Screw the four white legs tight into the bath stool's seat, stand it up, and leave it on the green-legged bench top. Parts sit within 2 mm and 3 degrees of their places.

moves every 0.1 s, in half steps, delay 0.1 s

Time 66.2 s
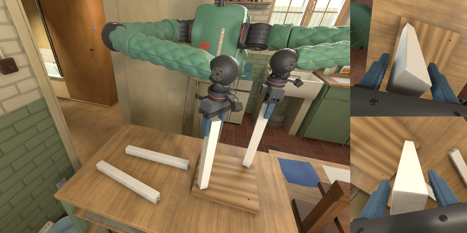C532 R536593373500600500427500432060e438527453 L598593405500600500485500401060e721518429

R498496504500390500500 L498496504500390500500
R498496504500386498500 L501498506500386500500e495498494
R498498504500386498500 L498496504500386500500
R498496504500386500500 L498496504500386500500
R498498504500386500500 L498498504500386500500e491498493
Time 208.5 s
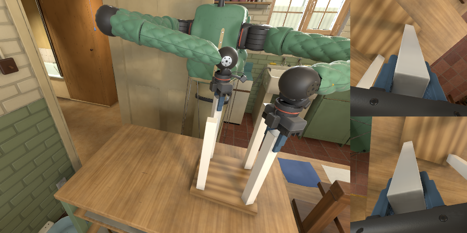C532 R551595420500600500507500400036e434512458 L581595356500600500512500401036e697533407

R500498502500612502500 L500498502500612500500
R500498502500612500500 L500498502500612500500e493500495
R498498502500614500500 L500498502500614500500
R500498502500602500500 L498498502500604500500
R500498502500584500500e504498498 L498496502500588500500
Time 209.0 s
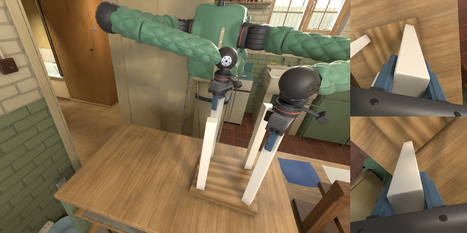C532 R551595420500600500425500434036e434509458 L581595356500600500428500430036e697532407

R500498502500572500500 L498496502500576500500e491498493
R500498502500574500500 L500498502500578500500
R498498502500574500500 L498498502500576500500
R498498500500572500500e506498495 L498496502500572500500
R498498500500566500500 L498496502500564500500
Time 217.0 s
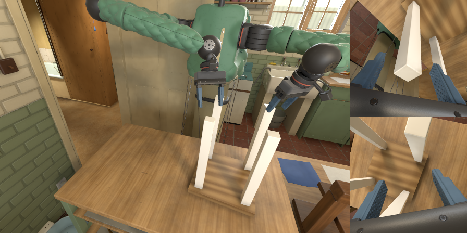C532 R536580394511588454402501479072e421500471 L602581396486594532408499461072e723530430

R453574453458452482500e425614554 L522590520526446517500
R459594458462454480500e439630549 L520608518524450518500
R467606469466460479500e456628541 L514614517518458518500
R471614475470464479500e469622535 L511618513516460516500e512512515
R478616480474466479500e486610522 L509616511512462517500e506514516
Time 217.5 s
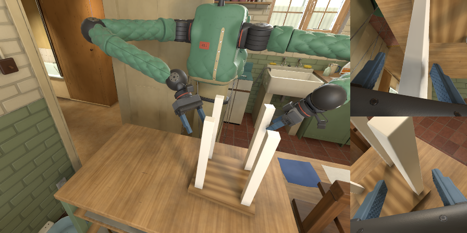C532 R526602383545565439419501442072e403525485 L606607400456581538434500425072e734533445

R482618484476468478500e499590508 L503614508510464517500
R489620487478468478500e515578490 L501612508510466517500
R491618491482468478500 L498598504508468517500
R495608492484470478500 L496582504506468516500
R499590494484472478500 L492564503504470516500
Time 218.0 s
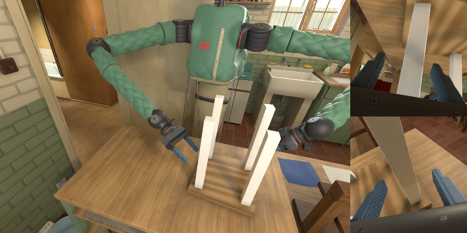C532 R522632378572543445439501421072e402547488 L607636401434570529460501408072e736537449

R504574500486474477500 L486542503504470518500
R506554501488474479500 L486526501504470518500
R513538505490472477500 L486516503503478512500
R514518503490472477500 L488508503501488506500
R514510503492480483500 L490502503
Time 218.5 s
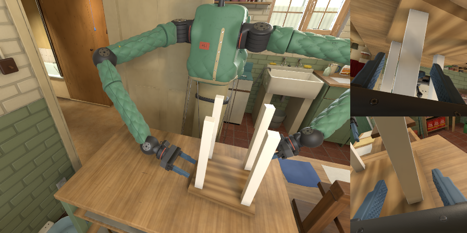C532 R524648377590521462461501408072e412557479 L604645401421559514483501402072e736539449

R514502501495490490500
R508496501498496496500
hold
hold
hold
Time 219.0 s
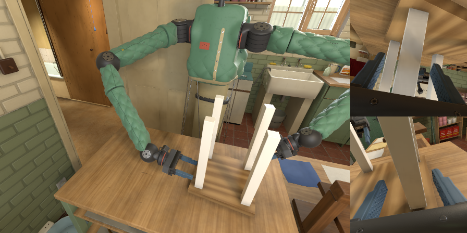C532 R526649377594514468468500405072e417561475 L604646401420559513484500401072e735540449

R508498497 L492502503
R517500494 L482508504
R533502489e532520477 L470518505
R543504486e538524474 L463524508
R543502486e539522472 L461524508
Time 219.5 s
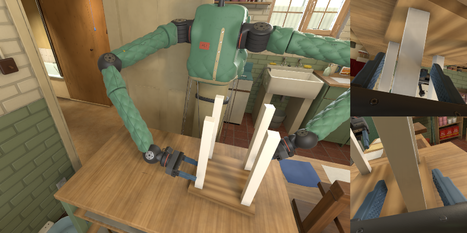C532 R531650375594514468468500405072e419562473 L599649401420559513484500401072e734542446

R533500489 L469518507498500500500
R525498493 L477512508
R518498498500500500460 L485506508500500500460
R510498501500500500460 L490502505500500500460
R502498502500500500460 L494498503500500500460
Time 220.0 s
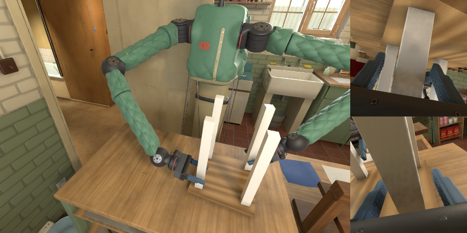C532 R539651372594514468468501405071e424565469 L593654403420559513484500401072e729546440

R500498502500500500460
R498496502498502500460
L498498502
L498498502500500500460
L498496504500500500460
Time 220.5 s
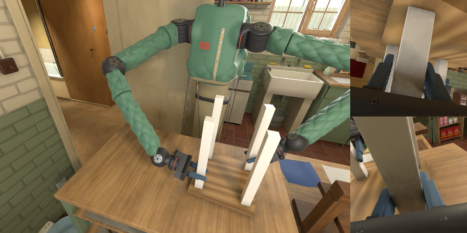C532 R539651372594514468468500405036e425566469 L593654402420559513484500401037e729546439

L500496504498500500490
L500496504500500500490
R498498502500500500500 L500496504500500500490
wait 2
R498492502 L498490504
R498484502 L498482504
R498470502 L500470504
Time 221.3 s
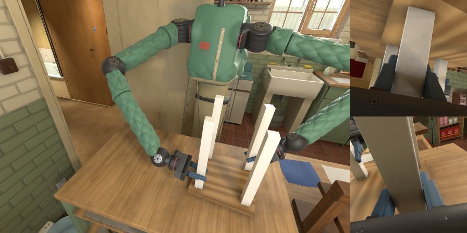C532 R539651372594514468468500405036e425565469 L593654402420559513484500401036e729546440

R498456502 L500458504
R498450504 L500452504
R499450506 L503450506
R499460506 L503458506
R498472502 L500470502
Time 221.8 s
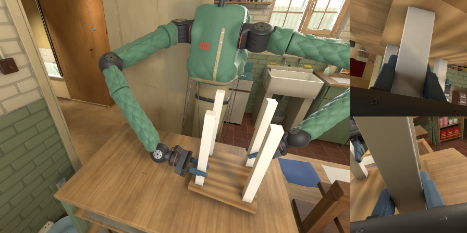C532 R539643372594514468468501405036e422560469 L593646402420559513484500401036e732543443

R498486500 L500484502
R498490500
hold
hold
hold
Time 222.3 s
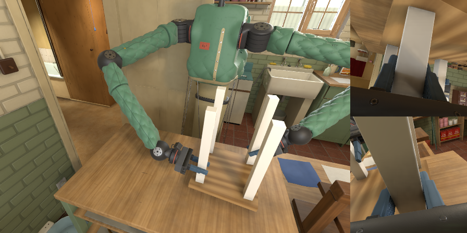C532 R539640372594514469468500405036e421558469 L592643402420559513484500401036e732542444

R498484504 L503482506498502500500
R498474504496502498500 L502474504496502500500
R498458502490502497500 L502462502490502499500
R498448504486500497500 L502458502484500498500
R500440504477500496500 L504456502477500496500
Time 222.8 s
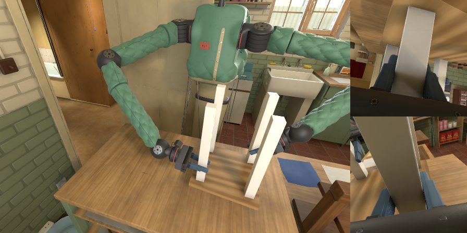C532 R539637372594512468468498405036e420557471 L593640402421560511484497401036e733541445

R501442506473500495500e500506502 L506458503473502495500
R503442508467500493500e502516502 L506462501467502495500
R503442508465500494500e501520506 L508464501465502496500
R505446510465500494500e503532508 L510468501465502494500
R503448512467500491500e508522499 L508468501467502493500
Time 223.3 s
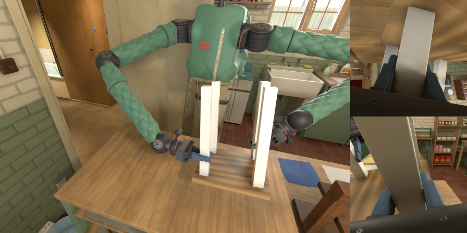C532 R540623373594499466467473409036e416561475 L594632401424565494483471406036e738537452

R503452512469500493500e511506491 L506470503467502495500
R503452512467500493500e513506489 L508472503467500495500
R505454514469500493500 L508472503469500495500
R504460516471500493500 L509476505471502495500
R504460516469500493500 L508476503469502495500
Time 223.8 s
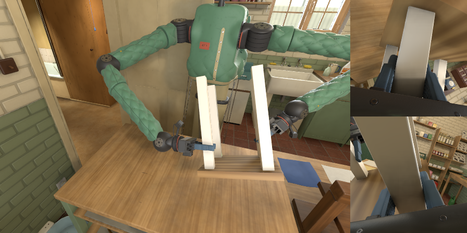C532 R542612375593482469464449422036e415566478 L597626399428564473480444419036e741534458

R506464516469498493500 L508480503469502495500
R508468517469498493500e520512484 L510482503469502495500
R510470519467498493500e522500478 L512486503467502495500
R510470521465500494500e524508479 L514486503465502494500
R510472521465500494500e523516486 L514484503465502494500e502510502
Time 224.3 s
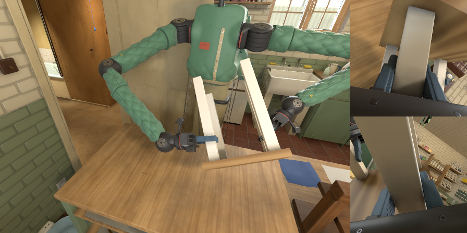C532 R544605378592468477461430441036e417571479 L600622398432557454476424440036e743533463

R510472521465500494500e526510479 L514482501465502494500e500512502
R510472521465500494500e527498471 L514482501465502494500e500510500
R512470523465500494500e527498473 L516480500465502494500e500506498
R512472523465500494500e528502475 L516478500465502494500e500504498
R510472523465500492500e529492471 L516474498465502492500e500504498
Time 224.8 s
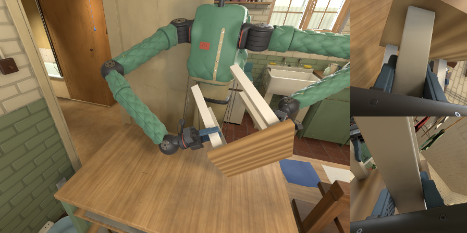C532 R547599383590457490456416468036e420572476 L604619397435542437471409469036e745534466

R512472523465498494500e527490471 L514474501465502494500
R512468523465500494500e527480467 L516468498465502494500
R511470525467500493500e527478467 L514466501467502491500
R511466525465498494500e527480469 L514464501465500492500
R512466523465498494500e531472465 L514462501465500494500
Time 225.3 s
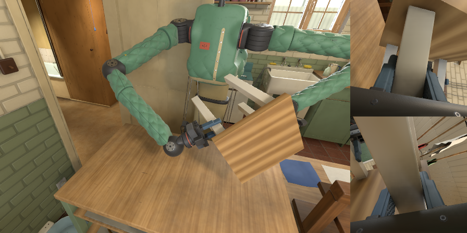C532 R550594388586449507449414498036e424569471 L608613395437523426464407502036e746534468

R510466523465500494500e529472465 L514460499465502492500e495494492
R510464523465500494500e527468467 L514456499465500492500
R511466525463498494500e531466465 L512454501463500492500
R510464523463498494500e532456462 L512450499463500492500
R510466523465500494500e532450462 L512452501467500491500
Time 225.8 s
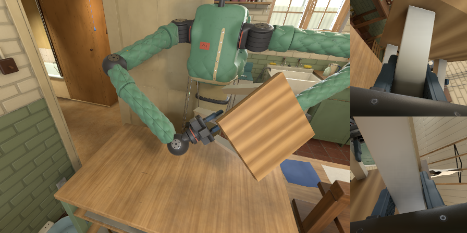C532 R553587394583450525444422527036e428561465 L612604394438500422458415533036e746533469

R510466523465500494500e529460469 L512450501465500492500
R510468521465498494500e533462468 L512452503465500492500
R508474519465498494500e535462468 L510454503465500492500
R508478519465498496500e531468473 L508458501465500494500
R508486517465500496500e535464470 L506466501467500493500
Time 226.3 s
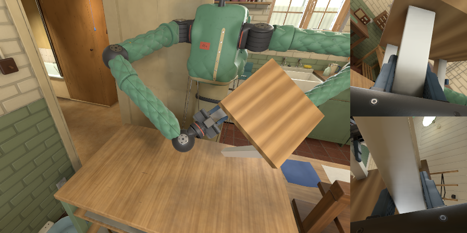C532 R555581398579455541439440552036e432549458 L615593394437477426453435560036e747532471

R506494517465500496500e537466470 L506470503465500492500
R506500517465498494500e541472470 L506476503465498492500
R506508516465500496500e539474472 L507484505465500494500
R505518514465500496500e541484472 L505494506467500493500
R505526514463500496500e542482474 L503498506465498492500
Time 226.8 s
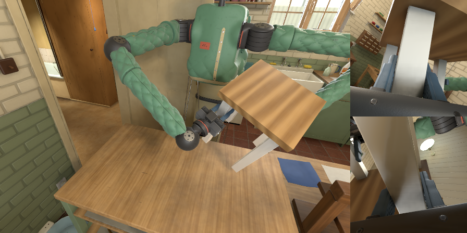C532 R557582402577467555436465568036e438539454 L618588394435458437450462578036e746533468

R503532512465500496500e543484473 L501506506465498492500
R503538510467500495500e542496476 L500512504467500491500
R503546508470500497500 L498522504471500493500
R501552508474500497500e546506475 L498530504475500493500
R499552506486500499500e546512477 L496538504485498495500e483510468
